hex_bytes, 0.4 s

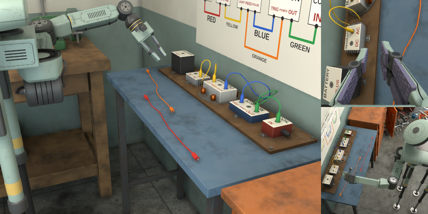R -6 411 1479, 62 73 -29, -77 50 -39, 23. Base. Camera 542, 0 41 91, 100 1 0

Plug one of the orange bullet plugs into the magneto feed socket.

3F181468459658B941CF5800800800
